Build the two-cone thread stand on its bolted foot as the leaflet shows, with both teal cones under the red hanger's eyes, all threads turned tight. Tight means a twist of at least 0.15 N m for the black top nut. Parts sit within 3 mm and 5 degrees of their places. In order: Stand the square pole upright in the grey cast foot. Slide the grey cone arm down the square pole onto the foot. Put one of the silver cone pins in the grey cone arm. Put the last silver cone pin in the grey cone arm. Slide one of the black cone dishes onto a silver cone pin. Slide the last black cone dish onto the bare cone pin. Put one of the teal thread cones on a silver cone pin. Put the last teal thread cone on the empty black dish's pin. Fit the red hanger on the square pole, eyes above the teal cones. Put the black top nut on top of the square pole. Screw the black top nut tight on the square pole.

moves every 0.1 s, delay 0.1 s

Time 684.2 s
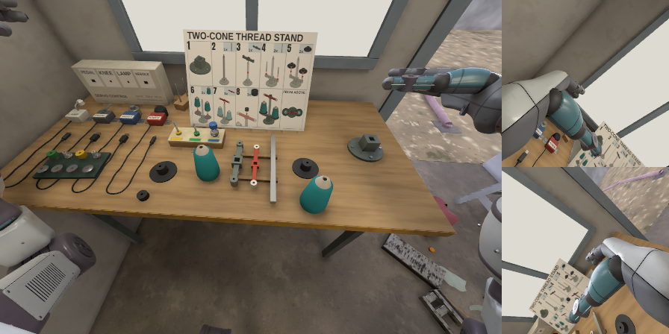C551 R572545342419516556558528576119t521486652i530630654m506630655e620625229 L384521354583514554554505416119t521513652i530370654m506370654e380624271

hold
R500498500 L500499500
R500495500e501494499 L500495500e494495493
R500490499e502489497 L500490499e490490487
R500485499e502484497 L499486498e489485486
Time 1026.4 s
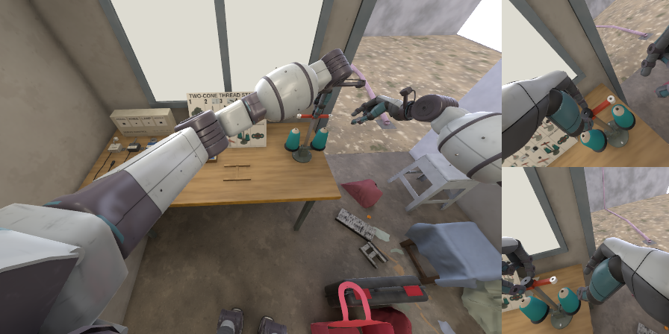C551 R612619414438574524536500593020t521530653i523586654m508554593e652580262 L569616423500600501488501401014t522466652i523420655m509445580e465584344

hold
Lm500500503
hold
Lt500496500i500504500m500500502
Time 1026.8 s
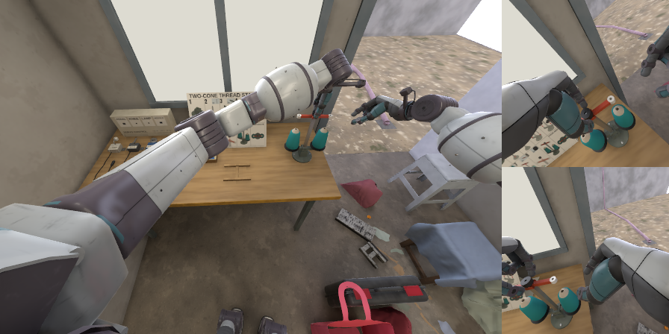C551 R612619414438574524536500593020t521530653i523586654m508554593e652580262 L569616423500600501488501401019t522469652i523417655m509445584e465584344

Lt501491499i501509499
Lt501486498i501514498
Lt498488497i502513497m500500501
Lt498489498
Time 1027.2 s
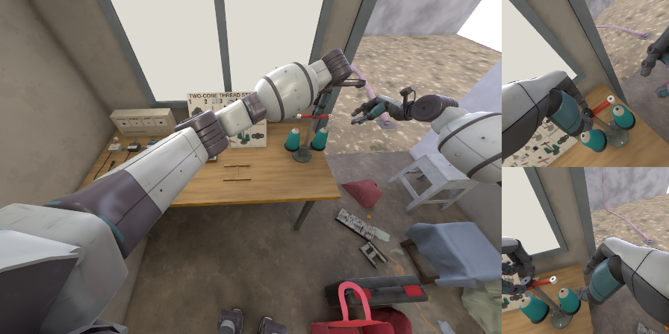C551 R612619414438574524536500593020t521530653i523586654m508554593e652580262 L569616423500600501488501401011t522465652i523422655m509445586e465584344

Lt497488498i504512497
Lt496488498i505512497
Lt496486497i506513496
Lt496485497i505514496m500500501
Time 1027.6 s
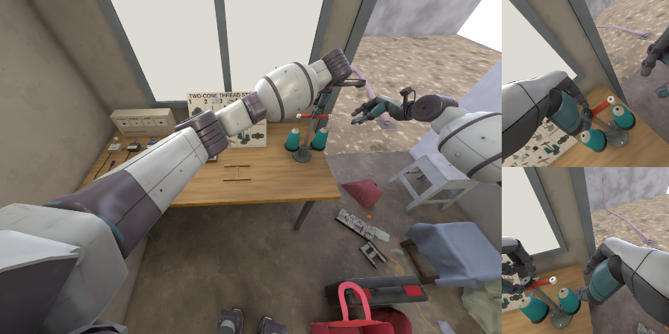C551 R612619414438574524536500593020t521530653i523586654m508554593e652580262 L569616423500600501488501401010t516464653i528422655m509445586e465584344

Lt497485498i504514497
R500500500 Lt499485499i502514497
Lt501485499i501514497
Lt497497500i503503500
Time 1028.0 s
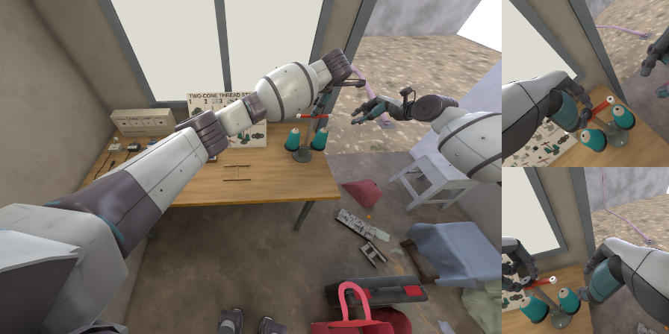C551 R612619414438574524536500593020t521530653i523586654m508554593e652580262 L569615423500600501488501401002t507458653i537427655m509445587e465584344

Lt496500500i504500500
Lt496502500i504498500
Lt500504500i501496500
Lt507508500i494492500
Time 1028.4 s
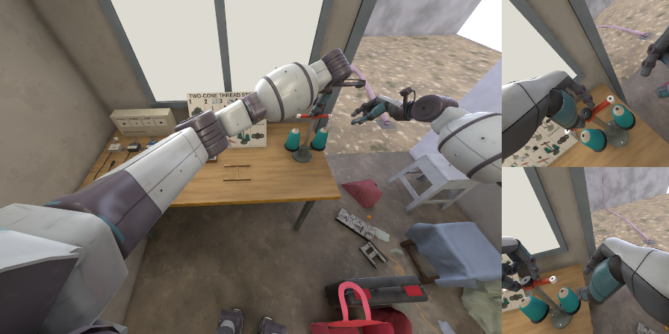C551 R612619414438574524536500593020t521530653i523586654m508554593e652580262 L569616423500600501488501401002t502458653i542427655m509445587e465584344

Lt514510500i487491500
Lt516509500i484493500
Lt512503499i489498499
Lt506495499i495505499
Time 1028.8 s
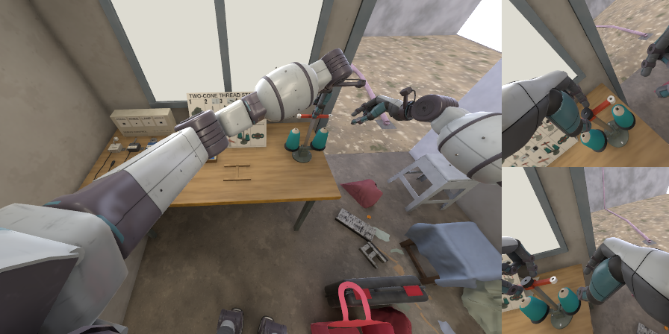C551 R613619414438574524536500593020t521530653i523586654m508554593e652580262 L569616423500600501488501401017t518468653i526418655m509445587e465584344

Lt503488498i500511498
Lt502487498i501513498
Lt499489498i502512497
Lt498489498i503512497
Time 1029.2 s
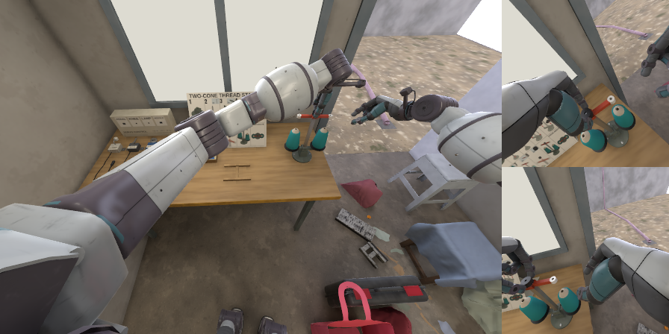C551 R612619414438574524536500593020t521530653i523586654m508554593e652580262 L569616423500600501488501401011t521464653i524422655m509445587e465584344

Lt496488497i504512496
Lt496487497i505512496
Lt496486497i505513496
Lt497485498i505514497
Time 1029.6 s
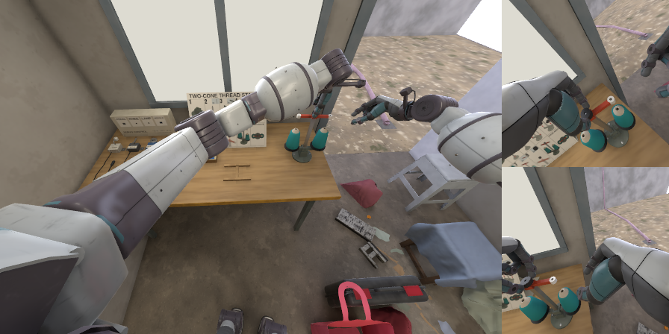C551 R612619414438574524536500593020t521530653i523586654m508554593e652580262 L569616423500600501488501401009t515463652i529423655m509445587e465584344

Lt498484498i504514497
Lt500485499i502514497
Lt502486498i499513496
Lt497499500i503501500
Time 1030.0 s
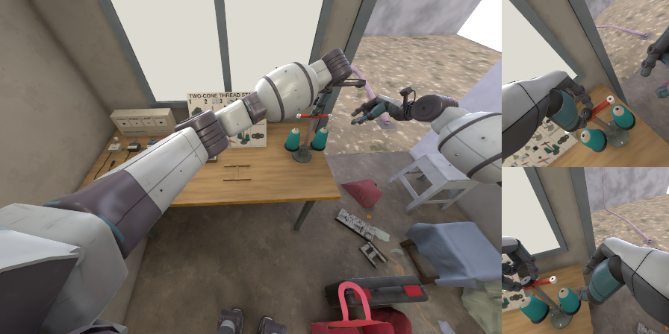C551 R612619414438574524536500593020t521530653i523586654m508554593e652580262 L569615423500600501488501401000t506457652i538428655m509445587e465584344

Lt496502500i505498500
Lt497504500i503497500
Lt503507500i497493500
Lt511509500i489491500
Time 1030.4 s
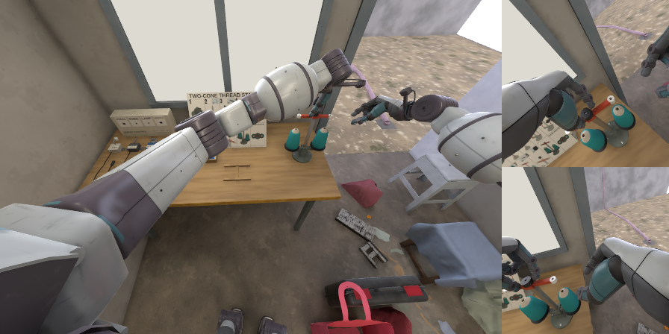C551 R612619414438574524536500593020t521530653i523586654m508554593e652580262 L569616423500600501488501401003t502459652i542426655m509445587e465584344

Lt517509500i485492500
Lt514505500i487496500
Lt509498499i493503499
Lt504491498i498509498
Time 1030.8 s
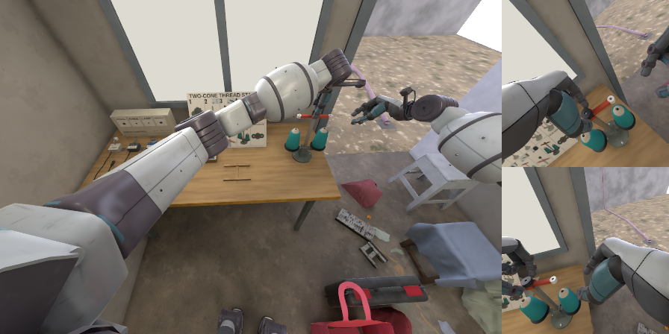C551 R612619414438574524536500593020t521530653i523586654m508554593e652580262 L569616423500600501488501401017t520468652i525418655m509445587e465584344

Lt502487498i500513498
Lt498488498i501512498
Li503512497
Lt497488498i504512497
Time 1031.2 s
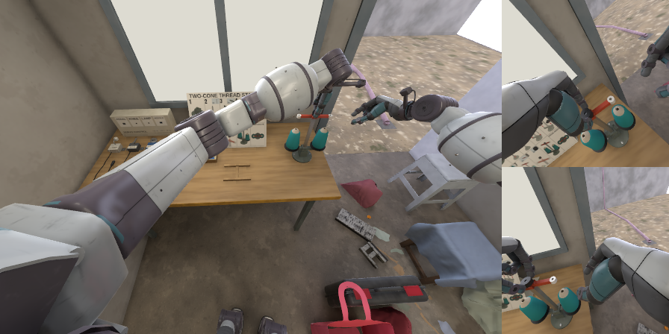C551 R613619414438574524536500593020t521530653i523586654m508554593e652580262 L569615423500600501488501401011t520464652i523422655m509445587e465584344

Lt497488498i505512497
Lt496486498i505513497
Lt497485497i505514496
Lt498484498i504514497
